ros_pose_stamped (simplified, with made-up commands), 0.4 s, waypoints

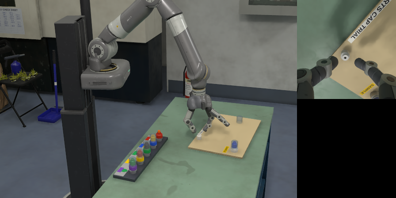R 547 -189 888, 4 1 -100, 94 35 4, 33, tips 0 -30 176, 30 125 157, 0 27 178, -30 125 157. Base. Camera 561 -1900 1718, -14 92 -37, 99 13 -3
pose: {position: {x: 0.5473, y: -0.1894, z: 0.8877}, orientation: {x: 0.570, y: 0.821, z: 0.016, w: 0.011}}
gripper: {position: 0.0334}
thumb: {thumb_x: 0.0000, thumb_y: -0.0296, thumb_z: 0.1761}
index: {index_x: 0.0303, index_y: 0.1248, index_z: 0.1569}
middle: {middle_x: 0.0000, middle_y: 0.0272, middle_z: 0.1782}
ring: {ring_x: -0.0303, ring_y: 0.1249, ring_z: 0.1566}
base: {forward: 0.0000, left: 0.0000, turn_left: 0.000}

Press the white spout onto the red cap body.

pose: {position: {x: 0.5468, y: -0.1893, z: 0.8631}, orientation: {x: 0.570, y: 0.822, z: 0.016, w: 0.012}}
gripper: {position: 0.0230}
thumb: {thumb_x: 0.0000, thumb_y: -0.0246, thumb_z: 0.1761}
index: {index_x: 0.0303, index_y: 0.1248, index_z: 0.1571}
middle: {middle_x: 0.0000, middle_y: 0.0222, middle_z: 0.1782}
ring: {ring_x: -0.0303, ring_y: 0.1244, ring_z: 0.1575}
